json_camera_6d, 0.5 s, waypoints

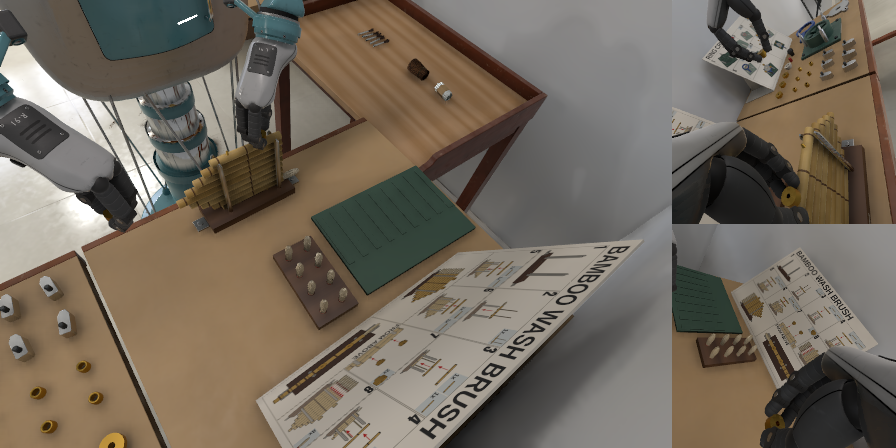R -253 -16 421, -9 54 84, 91 38 -15, 10, tips 15 32 124, 24 56 126, 6 58 126. L -121 -148 597, -8 53 84, 22 -81 54, 19, tips 15 -30 124, 24 -63 125, 6 -64 125. Base. Camera 586, 9 -54 -84
{"right": {"position": [-0.253, -0.016, 0.421], "rotation": [0.398, -0.750, 0.528, 0.913, 0.380, -0.147], "gripper": 0.010, "thumb": [0.015, 0.032, 0.124], "index": [0.024, 0.056, 0.126], "middle": [0.006, 0.058, 0.126]}, "left": {"position": [-0.121, -0.148, 0.597], "rotation": [-0.971, -0.232, 0.049, 0.221, -0.814, 0.537], "gripper": 0.019, "thumb": [0.015, -0.030, 0.124], "index": [0.024, -0.063, 0.125], "middle": [0.006, -0.064, 0.125]}, "base": [0.000, 0.000, 0.000]}

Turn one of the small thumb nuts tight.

{"right": {"position": [-0.253, -0.015, 0.421], "rotation": [0.398, -0.751, 0.527, 0.913, 0.380, -0.147], "gripper": 0.000, "thumb": [0.016, 0.042, 0.121], "index": [0.023, 0.052, 0.124], "middle": [0.005, 0.053, 0.124]}, "left": {"position": [-0.121, -0.146, 0.595], "rotation": [-0.634, 0.616, -0.467, -0.769, -0.569, 0.291], "gripper": 0.010, "thumb": [0.015, -0.034, 0.124], "index": [0.024, -0.058, 0.125], "middle": [0.006, -0.059, 0.125]}, "base": [0.000, 0.000, 0.000]}
